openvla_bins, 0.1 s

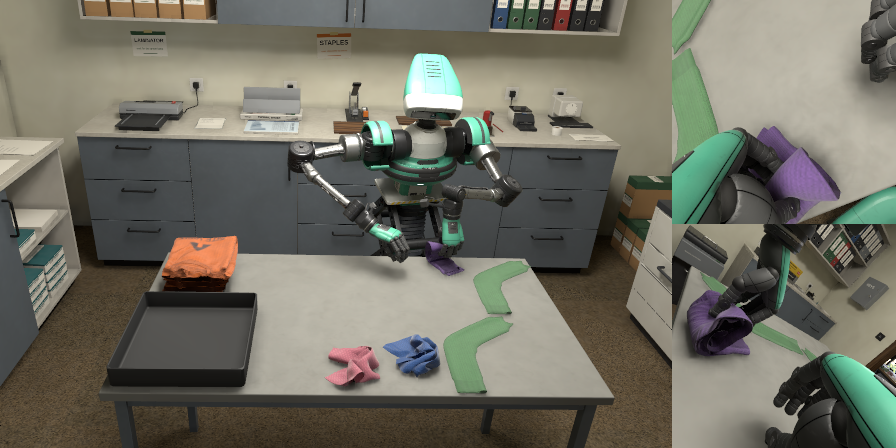R 215 114 1968, 30 92 25, 83 -13 -54, 21, tips 15 29 124, 21 65 125, 4 65 125, -13 65 122, -28 68 110. L 371 91 2026, -12 56 82, -13 -83 54, 8, tips 16 -37 123, 20 -60 126, 4 -59 125, -13 -55 120, -28 -55 109. Base. Camera 1012, 3 -90 -44

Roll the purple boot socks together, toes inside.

128 128 128 128 128 128 55 128 128 128 128 128 128 128 128 128 128 128 128 128 128 128 128 132 129 138 128 130 0 128 128 128 128 128 128 128 128 128 128 128 128 128 128 128 128 128 128
